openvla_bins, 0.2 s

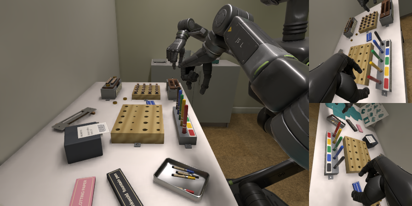R 117 -192 911, -2 93 38, -58 30 -76, 25, tips 15 19 124, 15 74 125, 6 44 74, -10 40 66, -21 39 60. L 138 -50 587, -1 92 38, 57 32 -75, 25, tips 15 -19 124, 15 -74 126, 7 -43 74, -10 -40 66, -22 -39 59. Base. Camera 402, 1 -92 -39

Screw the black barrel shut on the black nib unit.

128 115 143 128 128 128 66 128 128 128 128 128 128 128 128 128 128 128 128 128 128 128 128 128 128 128 128 128 67 128 128 128 128 128 128 128 128 128 128 128 128 128 128 128 128 128 128
